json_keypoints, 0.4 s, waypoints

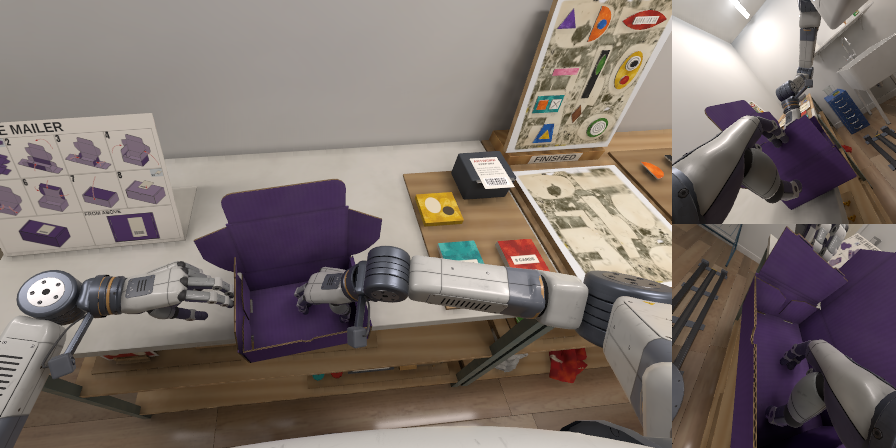R 388 -10 867, 0 0 -100, 41 91 0, 66, tips 15 7 124, 24 87 126, 6 88 125, -10 41 64, -22 39 58. L 374 185 971, 6 -61 -79, -8 78 -62, 59, tips 15 -9 124, 24 -83 125, 6 -84 125, -10 -40 66, -21 -39 59. Base. Head -6 52. Camera 123 -7 1502, 61 -6 -79, -10 -100 0
{"right": {"points": [388.0, -10.0, 987.0, 370.4, -48.9, 866.9, 405.5, 29.2, 867.0], "thumb": [14.8, 6.9, 124.4], "index": [23.6, 87.2, 125.5], "middle": [6.1, 87.9, 124.8], "ring": [-9.7, 40.7, 64.2], "little": [-21.7, 39.4, 58.1]}, "left": {"points": [366.5, 258.6, 1064.9, 370.6, 215.8, 946.1, 376.8, 153.8, 995.0], "thumb": [14.8, -9.4, 124.2], "index": [23.7, -83.4, 125.3], "middle": [6.0, -84.0, 125.2], "ring": [-10.1, -40.3, 65.9], "little": [-21.2, -38.7, 59.4]}, "base": [0.0, 0.0, 0.000], "head": [-0.099, 0.906]}

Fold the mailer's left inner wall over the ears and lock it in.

{"right": {"points": [388.6, -10.7, 976.0, 368.8, -53.1, 857.3, 404.6, 26.0, 854.8], "thumb": [14.9, 7.0, 124.4], "index": [23.7, 88.1, 125.7], "middle": [6.3, 87.3, 125.5], "ring": [-9.7, 40.8, 64.7], "little": [-20.6, 39.8, 57.5]}, "left": {"points": [372.0, 216.1, 1044.3, 376.0, 171.5, 926.0, 382.2, 109.7, 976.6], "thumb": [14.9, -9.7, 124.2], "index": [23.8, -84.7, 125.4], "middle": [7.0, -84.8, 126.1], "ring": [-10.1, -40.2, 66.5], "little": [-20.9, -39.0, 59.9]}}
